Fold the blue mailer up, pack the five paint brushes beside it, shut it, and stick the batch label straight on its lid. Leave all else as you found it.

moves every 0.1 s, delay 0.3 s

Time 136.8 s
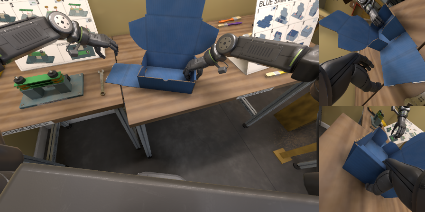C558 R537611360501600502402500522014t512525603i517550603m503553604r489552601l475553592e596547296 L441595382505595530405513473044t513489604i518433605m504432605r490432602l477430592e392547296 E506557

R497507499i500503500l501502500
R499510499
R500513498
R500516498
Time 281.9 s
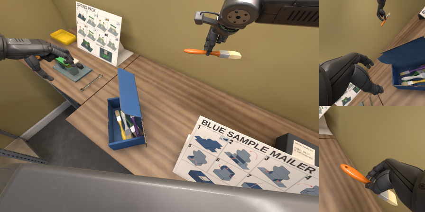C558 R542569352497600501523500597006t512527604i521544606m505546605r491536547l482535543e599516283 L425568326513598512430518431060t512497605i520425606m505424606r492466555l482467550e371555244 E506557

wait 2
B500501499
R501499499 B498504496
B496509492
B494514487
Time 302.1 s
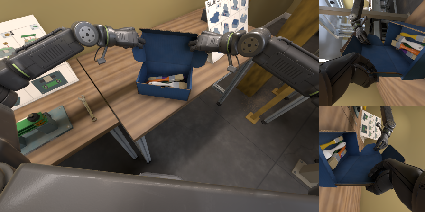C558 R537580370487568572403476505016t512526603i519555604m505556604r492534549l482534544e610563280 L477580375526568569404524513004t513467602i519452604m505449604r491465547l482465543e393561296 E506557

R500499499t502510498i500497500m500497500r499501499 L500499499t501492497i500503499m499506498
hold
Ri500498500m500497500
Rt502510497i500497500m500496499r500501500 Lt502492497
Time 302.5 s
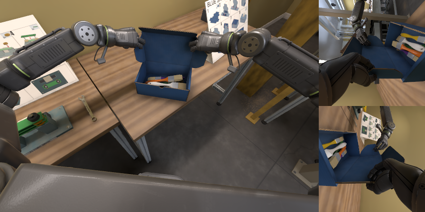C558 R537580370486568572403476504009t512529603i519550603m505553603r492535548l482535543e610563280 L477580375527568568404524514001t512465602i519454604m506450604r492464547l482465543e393562296 E506557

Rt502510497m500495499
Rt502511496i500498499 Lm500506498
R495500497500494501500i500498499m499494498 L502501497500506499500t502491497
R491501495501486502500 L505501494501514497500
R490500495501485503500 L506502493501515497500
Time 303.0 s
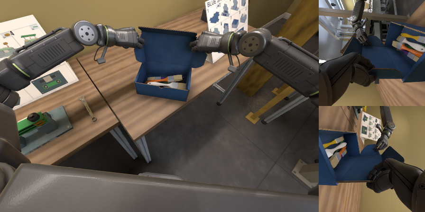C558 R537580370486568572403476504005t512532603i519546603m506552604r491536547l482535543e610563280 L477580375527568568404524514000t512466602i519455603m505450605r492464547l482465543e393562296 E506557

R493500497 L505501495i499503499
R496500498500496501500t503510497 L503501497500504499500i499505499m500503499
Li499506498m500502499
Rt503511496
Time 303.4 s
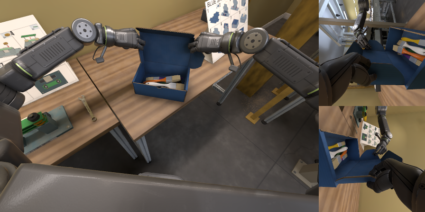C558 R535580369476567570404474491002t511532603i519545603m505550604r491536547l482535543e609566281 L479580374537567565407526526000t513465602i520453604m505453604r492464547l482465543e395565296 E506557

R499500499t503512496i500499500 L500500499
Rm500496499
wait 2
R499500499499503498500t502510496
R500499498499506496500t501504499m500498499 Lt502484493i498510496m500505498
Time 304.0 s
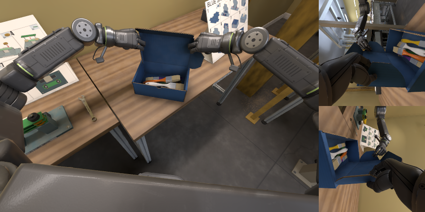C558 R535580368474567570404473489002t512533603i519544603m505550604r491536547l482535543e609567281 L479580374539566564408527528000t513465602i520453604m505454604r492464547l482465543e395566297 E506557

R500499497499509495500t500499500m500500499 Lt503479489i497513494m500508496
R501499496499510495500i500501500m500501500
R502498496499510495500t501499500i500503500m500502500 L501500499t503479489i497514494m499509496
R503498496499510495500t502499499i500504500m500502500e503486500 L501500499
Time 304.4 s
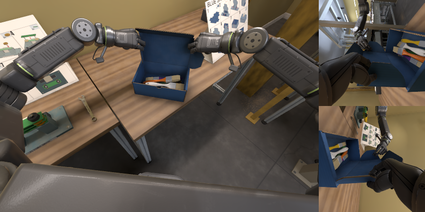C558 R535580368480568570403477495003t511531603i519544603m505550604r491536547l482535543e610564281 L479580374539566564408527528000t513464602i519453604m505454604r492464547l482465543e395566297 E506557

R503498496498510495500t502497500i500505501m500504501e502486501 Lt503480490
R503498496499510494500t502488501i501512502m500511501r500498502l500499503
R503498496499509494500t502479501i501518503m499519501r500499503
R504498497499509494500t502475500i501519502m499519500r500498506l500498505
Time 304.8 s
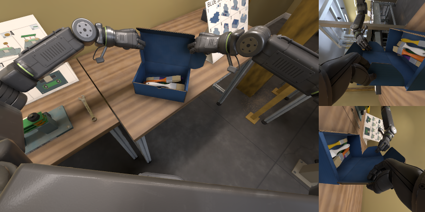C558 R536580367492570571402482507009t511529603i519548603m506553604r491536547l482535543e611559280 L479580374539567564408527528000t512463602i515454604m505454605r492464547l482465543e395566297 E506557

R504498497498510495500t502479498m500510500l500500503
R504498497499510495500t502486498i500507500m500502500r500500503l500500503
Rt503492499r500500502
Rt500508501i499495499m500497500l501499502
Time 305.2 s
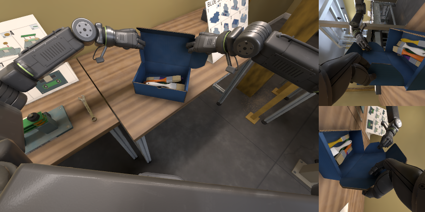C558 R538580367504571570402489517049t513507604i520566606m505572605r492534552l482533547e611557281 L479580374539567564408527528000t512464602i515454604m505454605r492464547l482465543e395566297 E506557

Rt500524501i499489499m500492499r500500499l501500499
Rt500536497i499484497m500486497r500500498
Ri499489498
Rt499492500i501510501m500505501r500500502l500500501
